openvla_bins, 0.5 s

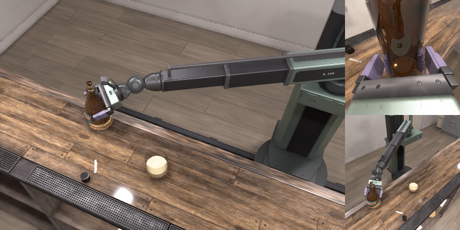R -305 -37 1333, -90 44 4, -41 -85 34, 94. Camera 2129, -1 -61 -79

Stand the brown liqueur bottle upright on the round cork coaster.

133 124 125 122 124 131 255
